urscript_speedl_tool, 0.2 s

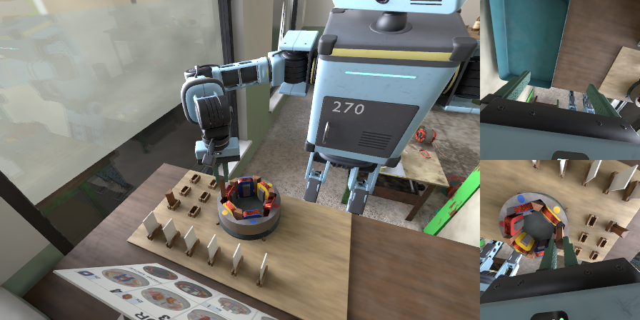R -75 438 468, 0 100 1, -99 0 -11, 14. L 556 246 101, 0 100 0, -92 0 39, 110. Base. Camera 1474, -3 63 78, 100 5 0

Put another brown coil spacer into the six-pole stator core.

speedl(in_tool([0.009, -0.009, 0.028, 0.00, -0.01, -0.04]), a=5) # right
rq_move(237) # right
speedl(in_tool([0.000, 0.000, 0.000, 0.00, 0.00, 0.00]), a=5) # left
rq_move(0) # left
set_base([0.000, 0.000, 0.00])
